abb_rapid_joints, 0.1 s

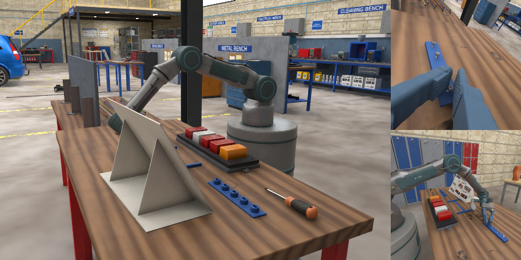R joints 4 64 72 -51 92 -41, 569 -230 892, -53 -74 -41, -83 55 8, 8. Torso joints 173. Base. Camera 1096 1183 1301, -50 -83 -25, -86 51 1
MoveAbsJ [3.9,64.1,72.3,-50.9,92.0,-40.8], vmax, fine, tool0;
g_MoveTo 7.9;
Set_torso [173.1];
Set_base [0.0,0.0,0.0];

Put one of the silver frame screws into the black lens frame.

g_MoveTo 6.8;
